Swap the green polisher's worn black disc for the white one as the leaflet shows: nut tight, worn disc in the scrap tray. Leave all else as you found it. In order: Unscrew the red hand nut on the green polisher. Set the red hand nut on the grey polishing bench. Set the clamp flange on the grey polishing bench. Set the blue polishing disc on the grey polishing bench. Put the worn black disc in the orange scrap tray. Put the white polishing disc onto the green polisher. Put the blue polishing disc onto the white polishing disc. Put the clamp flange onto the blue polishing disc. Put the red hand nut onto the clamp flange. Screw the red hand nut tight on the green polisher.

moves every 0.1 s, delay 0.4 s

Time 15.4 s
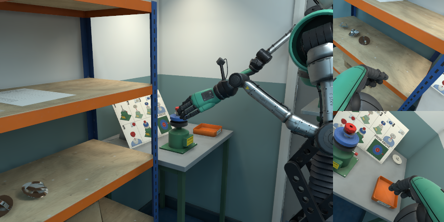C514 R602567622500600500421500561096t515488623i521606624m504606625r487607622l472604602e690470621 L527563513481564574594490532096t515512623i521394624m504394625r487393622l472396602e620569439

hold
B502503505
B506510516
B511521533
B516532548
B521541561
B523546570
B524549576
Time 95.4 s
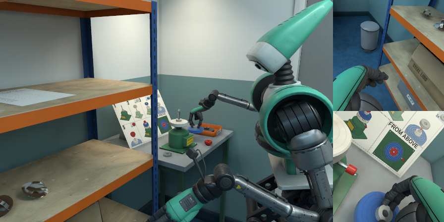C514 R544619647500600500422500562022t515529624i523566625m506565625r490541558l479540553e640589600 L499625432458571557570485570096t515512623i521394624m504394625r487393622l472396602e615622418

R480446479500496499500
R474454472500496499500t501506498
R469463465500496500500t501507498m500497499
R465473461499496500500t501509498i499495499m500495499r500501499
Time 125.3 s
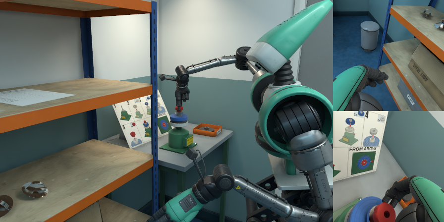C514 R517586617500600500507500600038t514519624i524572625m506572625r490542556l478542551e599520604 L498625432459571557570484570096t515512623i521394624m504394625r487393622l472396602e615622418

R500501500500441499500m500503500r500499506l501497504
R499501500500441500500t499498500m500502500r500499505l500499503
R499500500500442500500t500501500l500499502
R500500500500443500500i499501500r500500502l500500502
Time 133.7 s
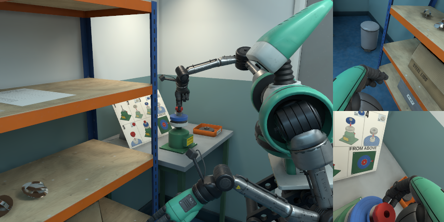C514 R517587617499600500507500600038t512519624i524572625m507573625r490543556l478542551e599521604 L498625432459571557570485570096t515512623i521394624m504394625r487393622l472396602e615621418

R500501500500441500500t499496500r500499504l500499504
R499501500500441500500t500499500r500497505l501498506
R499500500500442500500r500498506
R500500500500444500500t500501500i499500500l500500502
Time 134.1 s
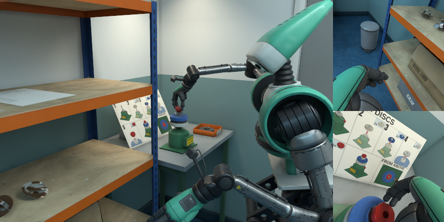C514 R517587618500600500443500582045t516516624i524577625m507576625r490542556l478542551e616535612 L499625432459571557570485570096t515512623i521394624m504394625r487393622l472396602e615622418

R501499500500446500500r500501503l500500502e490467500
R501499501500447500500r500500502
R500499501499446500500
R499498501499445500500
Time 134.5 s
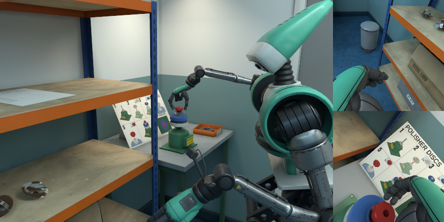C514 R517587617501600500401501515052t515513624i524580625m506579625r490540562l479540557e624554614 L499625432459571557570485570096t515512623i521394624m504394625r487393622l472396602e615622418

R498498499499443500500
R498499498499440500500e435490487
R498499498499439500500
R499501497499446500500t500504500i500496500m500497500
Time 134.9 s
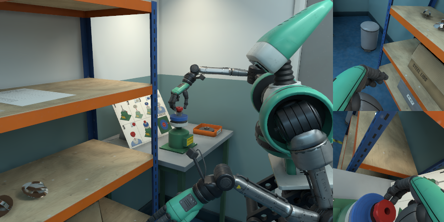C514 R518587618501600501417502445051t515513624i523580625m506579625r490540566l478540559e616540613 L499625432458571557570485570096t515512623i521394624m504394625r487393622l472396602e615622418

R499500497499468499500t500509500i500491500m500491500
Rt500502500i500499500m500499500
R501500500501500499500t500510499i500496500m500497499r500501499l501500499
R501500501501508500500t501519496i499491499m500492498r500500497l501500498
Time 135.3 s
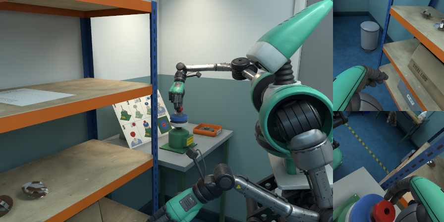C514 R517587618499600501482501402051t515513624i523580625m506580625r490540566l478540559e592534608 L498625432458571557570485570096t515512623i521394624m504394625r487393622l472396602e615621418

R501500501501529500500t503532491i499483497m499484496l501500497
R501500500500548500500t503529491r500500497
R501500501500559500500t503530491i498482496m499483495r500500497l500500498
R501500501500560500500t503530490r500500497l500500498
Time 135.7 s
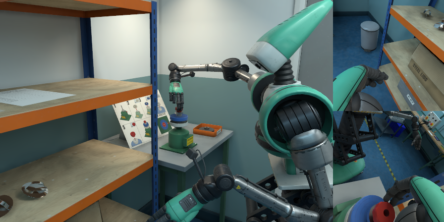C514 R517587617500600500510500401041t515520624i523576625m506576625r490540566l479540559e583534604 L498625432459571557570485570096t515512623i521394624m504394625r487393622l472396602e615621418

R501501501500558500500r500500497l500500498
R500501500500556501500r500500497l500501498
R499501500500555501500
R499501500500555501500r500501498l500501498
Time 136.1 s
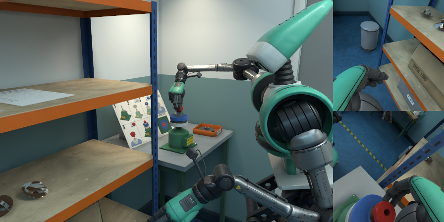C514 R517587618501600501457501410036t515524624i524574625m506574625r490540562l479540556e601535610 L499625432459571557570485570096t515512623i521394624m504394625r487393622l472396602e615621418

R499501501500556501500
R499501501500557500500
R499501501501558500500r499501499l500501499
R499500502501559500500e484462500
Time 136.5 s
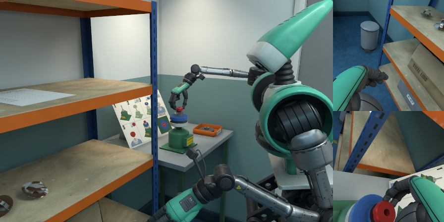C514 R518587617501600500406501466035t515523624i524574625m506574625r491540559l479541553e621546614 L499625432459571558570485570096t515512623i521394624m504394625r487393622l472396602e615621418

R499500502501560500500
R499500502500561499500t503531490i498485496m500486495r500502499
R499500502501561499500
R499500502501560499500t502530490m500488496
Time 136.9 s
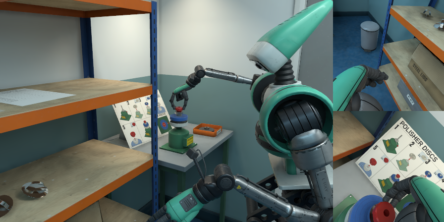C514 R517587617500600499409500542036t515522624i524573625m506572625r490541557l478541552e623552614 L499625432458571557570485570096t515512623i521394624m504394625r487393622l472396602e615621418

R499500501501544499500i498487497
R499500501501522499500
hold
Rt507530491
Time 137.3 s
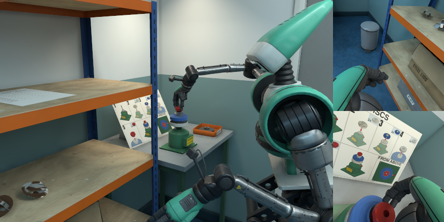C514 R517587617499600499470501595036t515521624i524572625m506571625r490543556l478542551e609530610 L499625432458571557570485570096t515512623i521394624m504394625r487393622l472396602e615621418

hold
Rt505520495i499492498m500492497
Rt500505500i500498500m500498500
R501500502500493500500t499499500i500501500m500501500
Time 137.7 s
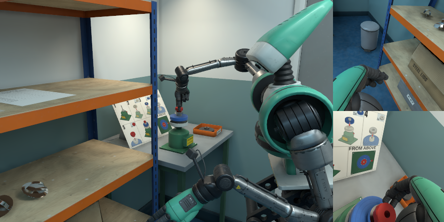C514 R517587617499600500509500600036t512521624i524571625m506572625r490543556l478542551e598523605 L498625432459571557570485570096t515512623i521394624m504394625r487393622l472396602e615621418

R501500502500476499500t499499500i500502500m500502500
R501500501500459499500t500500499i500503500m500502500e539528517
R501501501500450499500t499500499i500503500m500503500
R502501500500448500500t500495499i500506500m500507500r500499502l500499501
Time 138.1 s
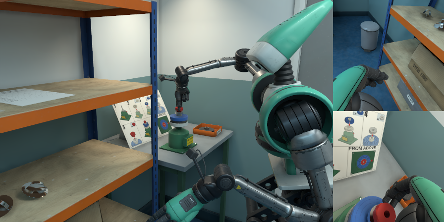C514 R517587617500600500509500600037t513520624i524572625m506572625r490543556l478542551e598523605 L499625432459571557570485570096t515512623i521394624m504394625r487393622l472396602e615621418

R501500500500447500500t501495500m500505500r500497503l501498505
R500501499500447500500t502497500r500499505l500499503
R499501500500448500500t502500501r500499503l501498503
R500501500500449500500r500500502l501498503
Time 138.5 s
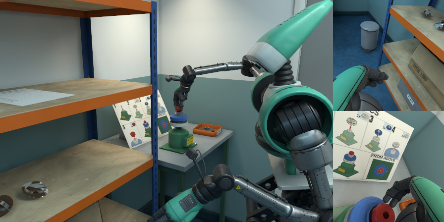C514 R517587618500600500463500593043t513516624i524575625m506575625r490543556l478542551e611532611 L498625432459571557570485570096t515512623i521394624m504394625r487393622l472396602e615622418

R500500500500449500500t501501500r500500502
R501499500500448500500t501501500r500500502l500500502
R501499500500448500500r500500502l500500502
R500499501499455500500t500504500i500496500m500496500r500499504l500501502
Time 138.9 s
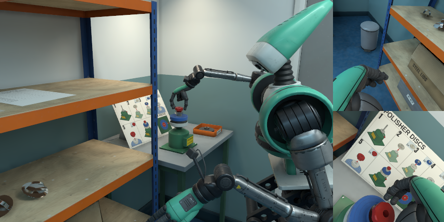C514 R517587617500600500411500545052t514512624i524579625m506579625r490541560l478540555e623552614 L499625432459571557570485570096t515512623i521394624m504394625r487393622l472396602e615622418

R499499500499473501500t500509500i500491500m500491500
Rt500502500i500499500m500499500r500500502
R501499500500500500500t501511498i499496499m500496499r500501499l500500499
R501499500500508499500t502521495i499491498m500492497r500500497l500500497
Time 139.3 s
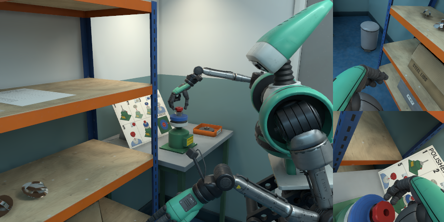C514 R517587617501600501403501476051t515513624i524579625m506579625r490541563l479539558e622549614 L499625432458571557570485570096t515512623i521394624m504394625r487393622l472396602e615622418

R501500500500523499500t503532490i498483496m500485495r500500497l501500497
R500500500500538500500t503529491r500500497
R500500500500546501500t504529491i498482496m499485495r500500497l501501498
R499499500500543501500m499485496r500500497l500500498
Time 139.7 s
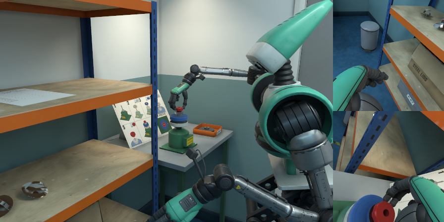C514 R517587618500600500411500454041t515519624i524575625m506575625r490540566l479539559e619543613 L498625432459571557570485570096t515512623i521394624m504394625r487393622l472396602e615622418

R499499501500527500500t507530491r500500497l500500498
Ri497485497r500500497l500500498
Rt511531490l500501498
R500499502501501500500
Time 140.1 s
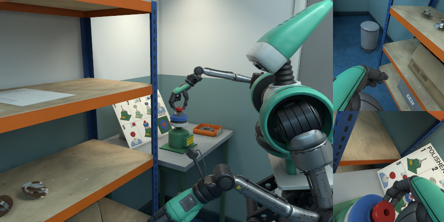C514 R518587617500600500400500496036t512523623i525573625m506573624r490540562l479540556e624554614 L499625432459571557570485570096t515512623i521394624m504394625r487393622l472396602e615622418

Rt512530491r499501498l500501498
hold
Rt512528492i496486497m499487496r500501499l500501499
R500500501500510500500m499488496r500502499
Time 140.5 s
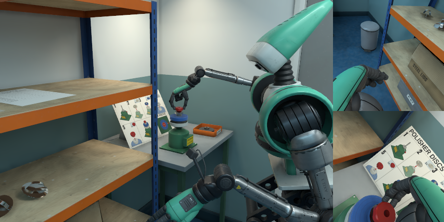C514 R517587617500600500402500519035t510522624i525572625m506572625r491540558l479540553e624556614 L499625432459571557570485570096t515512623i521394624m504394625r487393622l472396602e615622418

R500500501500523500500
R499500501500524500500
Rt511527492m500490497
R499500499t513527492m500492497
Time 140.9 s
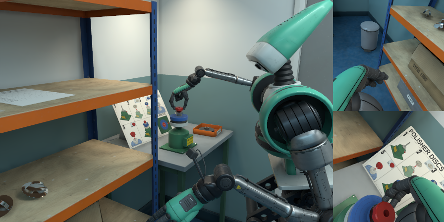C514 R517587617500600500402500519035t512522624i525572625m506572625r490541557l478541551e624557614 L499625432459571557570485570096t515512623i521394624m504394625r487393622l472396602e615622418

hold
Rt513526493i497487497m500493498
R499500499500505500500
R498500498500517500500i498486496
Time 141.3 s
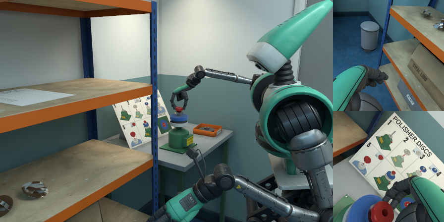C514 R518587618499600500409499542034t511522624i524572626m505570624r490543556l478542551e624554614 L499625432458571557570485570096t515512623i521394624m504394625r487393622l472396602e615622418

R498500497500524500500t506528491e492476501
R498500498500518500500
R497500498t506530491i499485496
Rt507531490i499484496m501492497
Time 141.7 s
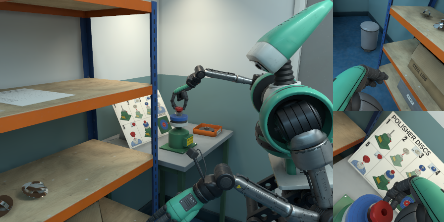C514 R518587618499600500410499544035t517521624i523573626m505568624r490543556l478542551e624554614 L499625432458571557570485570096t515512623i521394624m504394625r487393622l472396602e615622418

hold
Rt506529492i499485497m501493498
R497499498500497500500t503513497i499493499m500497499
R497499498500493500500t500499500i499500500m499500500
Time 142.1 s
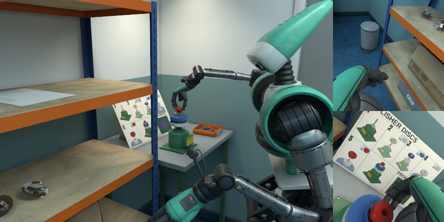C514 R518587618500600500423499563035t516521624i523573625m505569624r490543556l478542551e622548614 L499625432458571557570485570096t515512623i521394624m504394625r487393622l472396602e615622418

R497500498500492500500i500501500m500501500
Rt500499500i500502500m500502500
R499491499500497500500t501500500i500503500m500503500
R500478499t501498500i500504500m500504500
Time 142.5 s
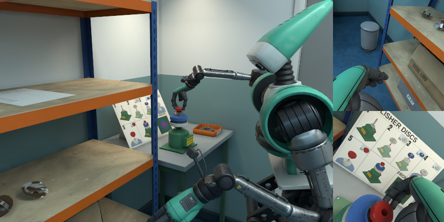C514 R518587618500600500422500563035t516521624i523573625m505569624r490543556l478542551e622548614 L499625432458571557570485570096t515512623i521394624m504394625r487393622l472396602e615622418

R503465492502500504500t501493500i500508500m501510501r500500503l500499501
R507460481504502508500i501506500r500499504l501498505
R511462469506502512500t500496500i501503500r500498507l500499504
R514466459506502513500t499500500m501502500r500499504l500499503
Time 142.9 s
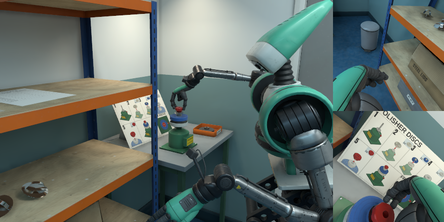C514 R517586617500600500418499557041t515517624i523575625m505571624r490543556l478542551e622549614 L499625432458571557570485570096t515512623i521394624m504394625r487393622l472396602e615622418

R515473454506503513500r500501503l500500502
R516478452506503512500r500500502
R514483457506502510500r500500502l501500502
R511487465505501509500
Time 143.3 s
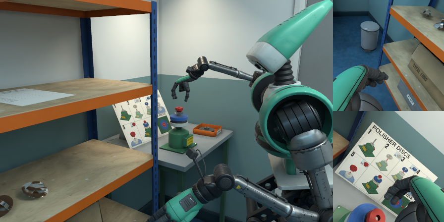C514 R519571611490599506419488558055t516511624i524582625m506581625r490541561l478540555e624552614 L498625432459571557570485570096t515512623i521394624m504394625r487393622l472396602e615622418

R507492478r500499501l500500502
R503497491501500502500r500499501
Rr500499501
Rl501499501
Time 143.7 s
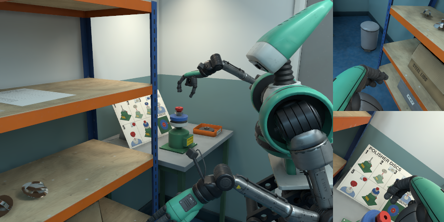C514 R525562594473595515425469559055t515512624i524582625m506582625r490541564l478540557e625556613 L499625432459571557570485570096t515512623i521394624m504394625r487393622l472396602e615622418

hold
hold
hold
hold
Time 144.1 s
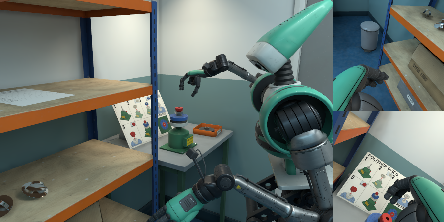C514 R526559588468593518427464558055t515512624i524582625m506582625r490540566l478540559e625554614 L499625432459571557570485570096t515512623i521394624m504394625r487393622l472396602e615622418

hold
hold
hold
hold
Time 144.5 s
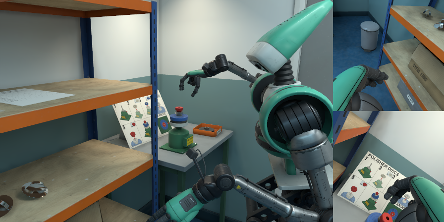C514 R526560588468593517427464558055t515512624i524582625m506582625r490540566l479539560e625554614 L499625432459571557570485570096t515512623i521394624m504394625r487393622l472396602e615622418

hold
hold
hold
hold
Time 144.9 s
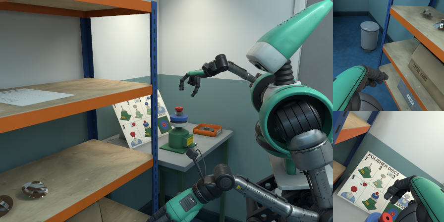C514 R526560588468593517427464558055t515512624i524582625m506582625r490540566l479539560e625554614 L499625432459571557570485570096t515512623i521394624m504394625r487393622l472396602e615622418

done
